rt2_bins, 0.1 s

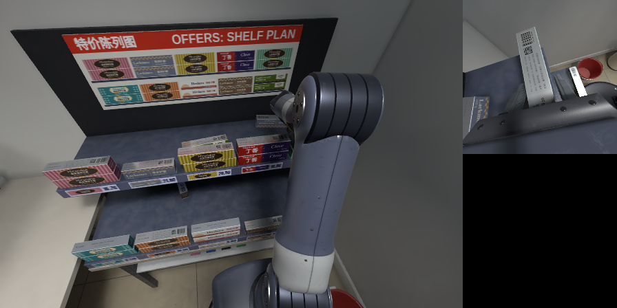R 509 -256 352, 0 -64 -77, -100 1 0, 59. Base. Head -10 46. Camera 21 139 840, 69 -12 -72, -17 -99 0

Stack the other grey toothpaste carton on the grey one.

0 129 132 136 128 130 128 118 128 128 128 128 128
